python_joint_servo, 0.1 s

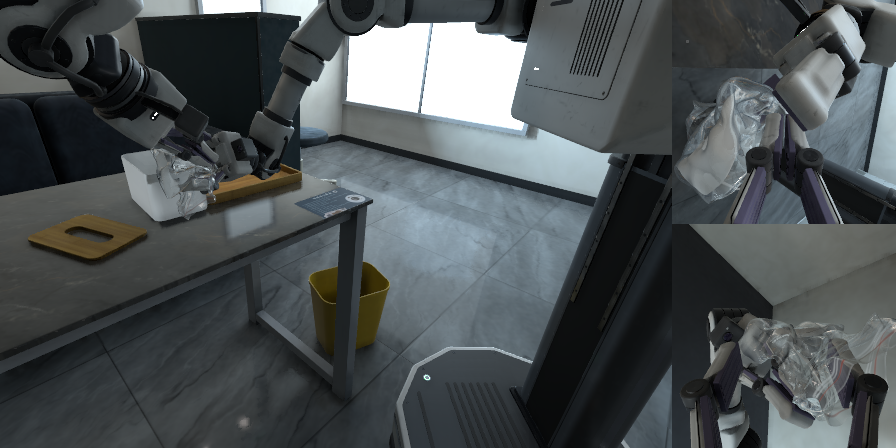R joints 94 -13 67 126 -90 -41, 677 70 952, 32 91 26, -34 37 -86, 67. L joints 108 -4 53 44 -80 -53, 648 66 951, -31 -64 -70, -50 -52 69, 2. Torso joints 659. Camera 479 547 1096, -3 -89 -45, -100 2 4
right.servo_j([1.634, -0.229, 1.163, 2.199, -1.579, -0.714])
right.gripper.move(0.067)
left.servo_j([1.889, -0.073, 0.916, 0.759, -1.398, -0.919])
left.gripper.move(0.002)
torso.move(0.659)

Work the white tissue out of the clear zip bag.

right.servo_j([1.610, -0.223, 1.130, 2.190, -1.566, -0.571])
right.gripper.move(0.062)
left.servo_j([1.889, -0.073, 0.916, 0.760, -1.399, -0.919])
left.gripper.move(0.000)
